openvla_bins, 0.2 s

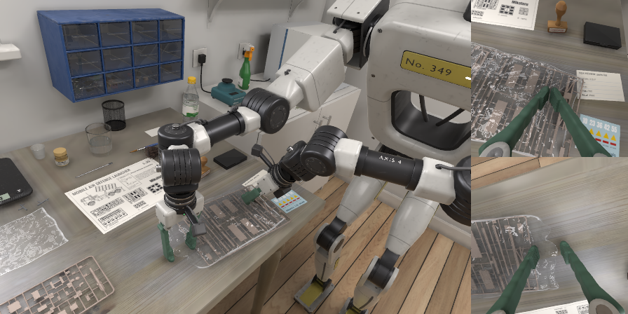R -137 224 750, -11 82 56, -75 31 -59, 45. L 39 121 906, -49 45 75, 68 -34 65, 1. Camera 630, 12 -83 -55

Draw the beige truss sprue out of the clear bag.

128 128 128 128 128 128 93 126 129 125 129 129 131 0
